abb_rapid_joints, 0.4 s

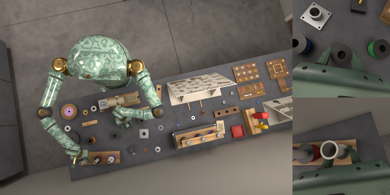R joints 104 20 -107 65 95 -59 -124, 726 -128 75, 52 12 -84, 21 -98 -1, 44. L joints 105 33 -117 127 82 -103 -24, 469 167 17, 49 20 -85, 37 -93 -1, 57. Torso joints 261. Base. Camera 412 307 1405, -12 0 -99, -3 100 1
T_ROB_R: MoveAbsJ [104.3,20.5,-106.7,64.8,95.4,-58.7,-124.5], vmax, fine, tool0;
T_ROB_R: g_MoveTo 43.7;
T_ROB_L: MoveAbsJ [105.2,33.4,-116.9,127.1,81.6,-102.8,-24.2], vmax, fine, tool0;
T_ROB_L: g_MoveTo 56.9;
Set_torso [261.2];
Set_base [0.0,0.0,0.0];

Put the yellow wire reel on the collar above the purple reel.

T_ROB_R: MoveAbsJ [101.8,19.9,-106.9,63.6,92.8,-56.4,-124.6], vmax, fine, tool0;
T_ROB_R: g_MoveTo 33.8;
T_ROB_L: MoveAbsJ [105.0,33.6,-116.9,127.0,81.3,-102.6,-24.4], vmax, fine, tool0;
T_ROB_L: g_MoveTo 47.0;
Set_base [0.0,-0.1,0.0];
